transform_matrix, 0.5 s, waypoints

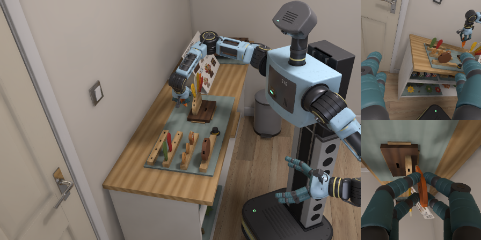R 440 -373 223, -22 -55 -80, 87 -48 9, 1, tips 19 -7 131, 19 10 131, -19 9 131, -19 -8 130. L 340 395 321, 63 -74 -23, -66 -67 35, 112, tips 19 66 131, 19 -66 131, -19 -66 131, -19 66 131. Base. Camera 824 1017 1125, -20 -79 -58, -94 32 -10
right matrix: 0.439 0.871 -0.219 0.440 0.679 -0.482 -0.554 -0.373 -0.588 0.095 -0.803 0.223; gripper: 0.001; thumb: 0.019 -0.007 0.131; index: 0.019 0.010 0.131; middle: -0.019 0.009 0.131; ring: -0.019 -0.008 0.130
left matrix: 0.409 -0.660 0.631 0.340 0.068 -0.667 -0.742 0.395 0.910 0.346 -0.228 0.321; gripper: 0.112; thumb: 0.019 0.066 0.131; index: 0.019 -0.066 0.131; middle: -0.019 -0.066 0.131; ring: -0.019 0.066 0.131
base: 0.000 0.000 0.000

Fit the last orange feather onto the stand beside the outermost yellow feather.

right matrix: 0.384 0.872 -0.303 0.386 0.638 -0.488 -0.596 -0.415 -0.667 0.035 -0.744 0.211; gripper: 0.000; thumb: 0.019 0.004 0.126; index: 0.019 -0.006 0.124; middle: -0.019 -0.006 0.124; ring: -0.019 0.005 0.124
left matrix: 0.408 -0.659 0.631 0.340 0.067 -0.668 -0.741 0.394 0.910 0.344 -0.229 0.322
